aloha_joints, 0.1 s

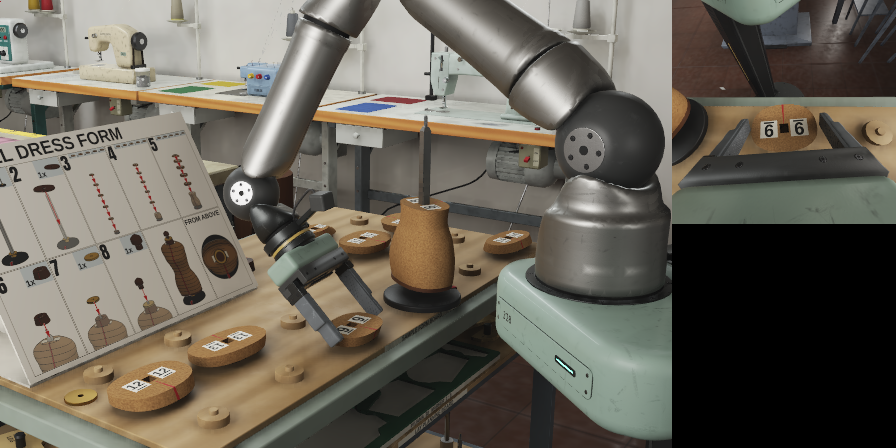R joints 59 52 23 111 -14 66 18, 281 -195 38, -51 50 -70, 70 71 0, 100. Torso joints 571. Base. Camera 580 881 492, -24 -93 -27, -97 25 -1
[1.038, 0.906, 0.397, 1.944, -0.243, 1.157, 0.317, 0.91, 0.571, 0.000, 0.000, 0.000]

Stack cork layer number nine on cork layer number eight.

[1.035, 0.918, 0.391, 1.941, -0.247, 1.146, 0.318, 0.91, 0.571, 0.000, 0.000, 0.000]
